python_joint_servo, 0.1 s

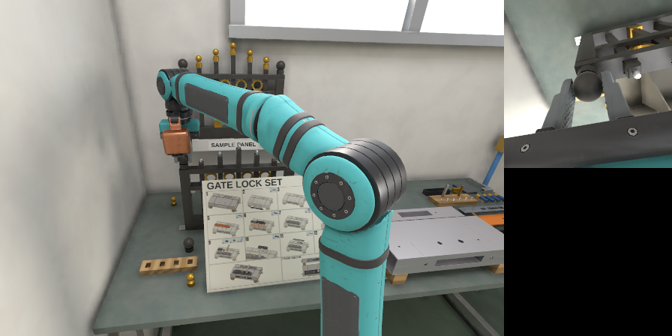R joints -14 5 82 0 93 -146, 684 153 276, 0 0 -100, -35 -94 0, 32. Base. Camera -70 323 615, 78 -44 -44, -47 -88 3
arm.servo_j([-0.242, 0.082, 1.437, -0.003, 1.621, -2.546])
arm.gripper.move(0.032)
base.move(0.000, 0.000, 0.000)

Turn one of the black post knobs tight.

arm.servo_j([-0.242, 0.083, 1.436, -0.002, 1.622, -1.922])
arm.gripper.move(0.001)
